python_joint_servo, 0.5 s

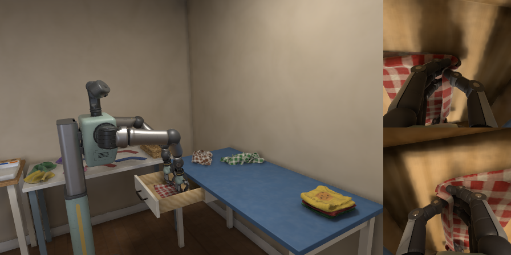R joints 85 7 -125 76 -50 -4 -19, 570 -43 739, 14 3 -99, -99 1 -14, 3, tips 0 -6 141, 23 7 144, 0 15 147, -23 9 145. L joints 85 26 -123 84 -49 -7 -31, 569 170 739, 14 -2 -99, 99 0 14, 0, tips 0 2 140, 23 -1 143, 0 -14 147, -23 -6 145. Torso joints 746. Base. Camera -122 -1557 1559, 45 87 -21, 88 -47 -5
right.servo_j([1.479, 0.131, -2.180, 1.318, -0.873, -0.068, -0.331])
right.gripper.move(0.003)
right.move_thumb(0.000, -0.006, 0.141)
right.move_index(0.023, 0.007, 0.144)
right.move_middle(0.000, 0.015, 0.147)
right.move_ring(-0.023, 0.009, 0.145)
left.servo_j([1.479, 0.451, -2.151, 1.467, -0.853, -0.129, -0.550])
left.gripper.move(0.000)
left.move_thumb(0.000, 0.002, 0.140)
left.move_index(0.023, -0.001, 0.143)
left.move_middle(0.000, -0.014, 0.147)
left.move_ring(-0.023, -0.006, 0.145)
torso.move(0.746)
base.move(0.000, 0.000, 0.000)

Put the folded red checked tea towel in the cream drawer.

right.servo_j([1.456, 0.130, -2.164, 1.284, -0.885, -0.075, -0.361])
right.gripper.move(0.000)
right.move_thumb(0.000, 0.008, 0.134)
right.move_index(0.023, 0.000, 0.142)
right.move_middle(0.000, 0.000, 0.141)
right.move_ring(-0.023, 0.001, 0.141)
left.servo_j([1.467, 0.441, -2.151, 1.434, -0.846, -0.121, -0.558])
left.move_thumb(0.000, -0.010, 0.133)
left.move_index(0.023, 0.002, 0.141)
left.move_middle(0.000, 0.003, 0.140)
left.move_ring(-0.023, 0.002, 0.141)
torso.move(0.744)
